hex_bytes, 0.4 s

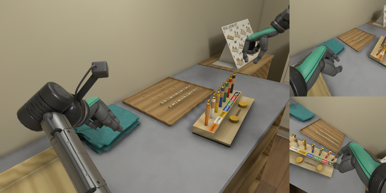R 424 269 751, -12 98 -13, -74 0 67, 8, tips 15 30 124, 15 63 125, 6 43 73, -10 40 65, -22 41 58. L -94 295 397, 53 82 23, 38 1 -92, 8, tips 15 -31 124, 16 -63 125, 6 -44 74, -10 -40 66, -22 -39 60. Base. Camera 489, -3 48 88, 100 7 0

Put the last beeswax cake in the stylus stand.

7E077B7B2800800800E8B8008008008008008008008008008008008007FE7F081B800800800800800800EC7800800800800800800800800800800800800800800800800800800
